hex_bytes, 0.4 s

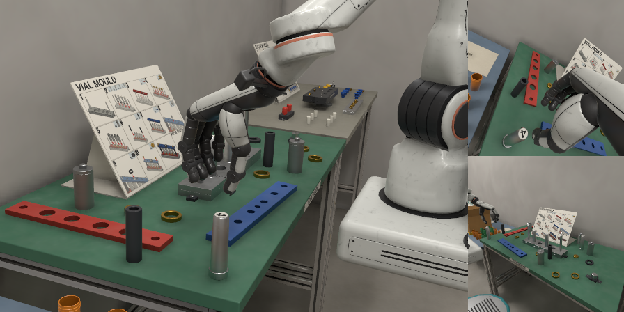R -21 305 847, -3 100 3, -78 -4 63, 54, tips 21 29 176, 30 104 178, 5 105 178, -18 105 173, -39 107 155. Base. Camera 480, 2 30 95, 100 -5 0

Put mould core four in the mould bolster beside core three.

8E16638F38137FF8399A3800800800800800800800800800800800800800800800800800800
